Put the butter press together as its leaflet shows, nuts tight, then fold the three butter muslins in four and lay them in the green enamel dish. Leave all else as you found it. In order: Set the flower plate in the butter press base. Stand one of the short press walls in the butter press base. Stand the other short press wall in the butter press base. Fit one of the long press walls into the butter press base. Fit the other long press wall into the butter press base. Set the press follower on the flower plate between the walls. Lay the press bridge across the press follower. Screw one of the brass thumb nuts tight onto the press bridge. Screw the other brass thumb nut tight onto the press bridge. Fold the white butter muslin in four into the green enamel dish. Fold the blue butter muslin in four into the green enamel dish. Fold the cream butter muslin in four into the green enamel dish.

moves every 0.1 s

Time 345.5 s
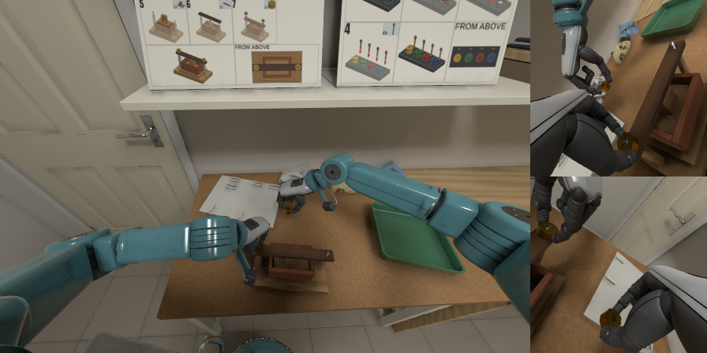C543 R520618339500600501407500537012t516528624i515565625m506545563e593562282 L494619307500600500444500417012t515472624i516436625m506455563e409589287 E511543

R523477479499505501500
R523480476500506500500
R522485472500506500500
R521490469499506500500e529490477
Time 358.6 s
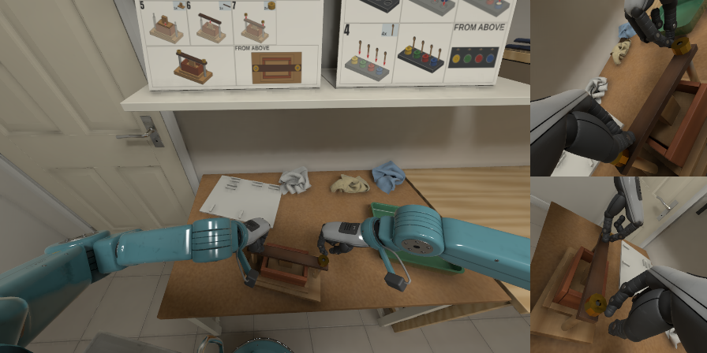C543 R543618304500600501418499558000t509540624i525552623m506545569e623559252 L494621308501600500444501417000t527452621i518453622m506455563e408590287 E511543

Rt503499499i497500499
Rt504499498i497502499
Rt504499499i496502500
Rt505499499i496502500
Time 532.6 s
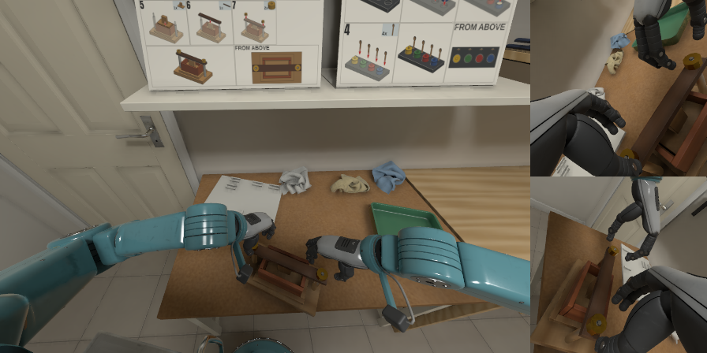C543 R536613291500600500424500565049t515515624i523578625m506579625e622566249 L495613306499600500434500425049t515485625i523422626m506421625e410588289 E511543

R499504495t500503500 L494501503500505500500m500501500
R499505496500501500500t500503500i500498500 L495501503500505499500t500489498i500504499m500506499
R499506497500501500500t500501500i500499500 L495501502500505499500t500498500i500502500m500501500
R499506498t500503500i500498500m500498500 L495502502500505500500t500491498i500506499m500505499
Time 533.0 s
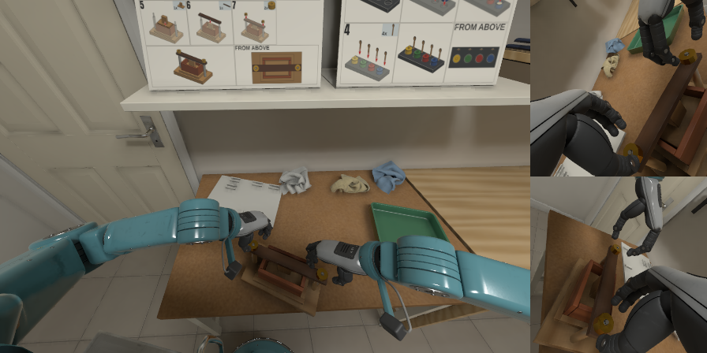C543 R536615290500600500425500567044t515517624i523576625m506576625e622567248 L492613308500600500429500430040t515480624i523425625m506425625e405586288 E511543

R500506499t500501500i501500500m501500500 L495503502500505500500t500503500i501499500m500499500
R500507500m500501500 L496507503500503500500
R500507500t500499500i500501500m500501500 L497511501500502500500
R500506500 L499512500
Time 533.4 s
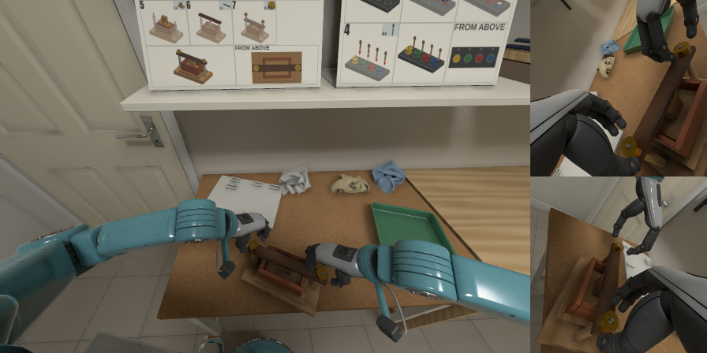C543 R536618289500600500425500567043t515518624i524576625m506576625e622569247 L491616308500600500426500433042t515482624i524424625m506424625e402585287 E511543

R500505500 L499510500
R500504500 L500507500
L500505500
R500501500
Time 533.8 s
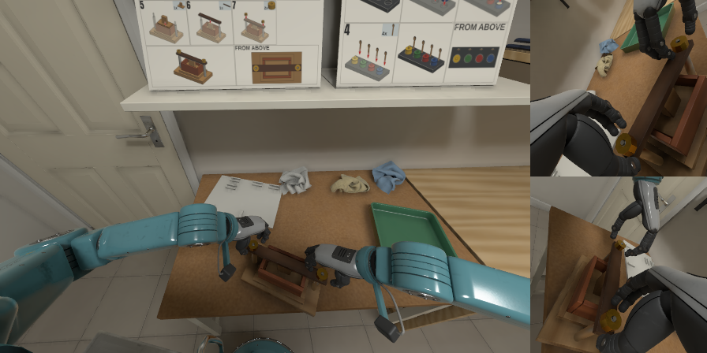C543 R536619289500600500425500567044t515517624i524576625m506576625e622570247 L491619308500600500426500433043t515482624i524424625m506424625e401586285 E511543

L500501500
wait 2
Rt500505500i500495500m500495500 Lt500496500i500505500m500504500
hold
Ri500495500m500495500 Lt500496500m500504500
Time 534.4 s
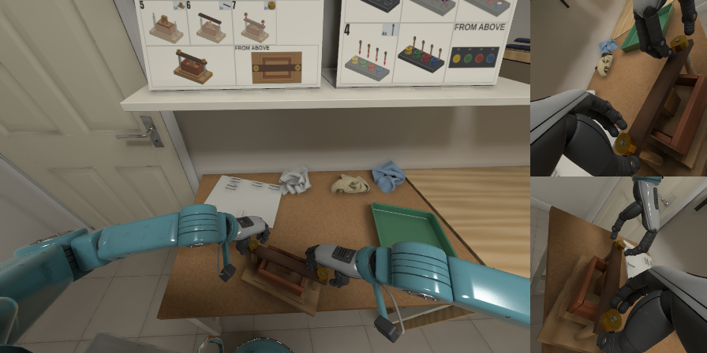C543 R536619289500600500425500567037t515520624i524573625m506573625e622570247 L491619308500600500426500433037t515479624i524427625m506427625e401586285 E511543

Rt500504500i500495500m500495500 Lt500496500i500504500m500504500
Rt500504500i500495500m500495500 Li500504500m500504500
Rt500504500i500495500m500495500 Lt500497500i500504500m500504500
Rt500504500i500495500m500495500 Lt500497500i500504500m500504500
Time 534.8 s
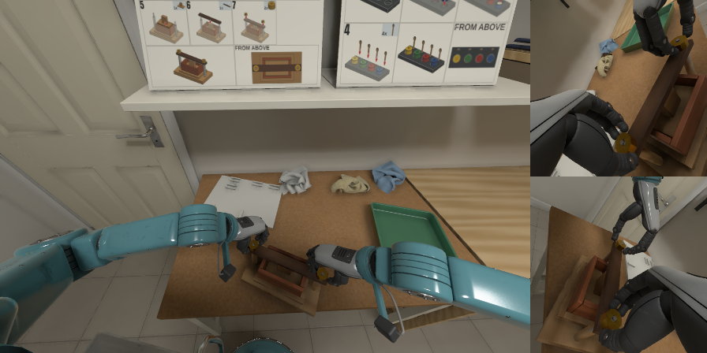C543 R536619289500600500425500567027t515525624i524567625m506567625e622570247 L491619308500600500426500433029t516476624i524432625m506432625e401586285 E511543

Rt500504500i500495500m500495500 Lt500497500i500504500m500504500
Rt500504500i500495500m500495500 Lt500497500i500504500m500504500
Rt500504499i500498499m500498499 Lt500496500i500504500m500504500
Rt501512497i499495498m500495497 Lt499499500i500504500m500499500
Rt501519494i498491497m499492496 Lt500494499i499502499m500503499
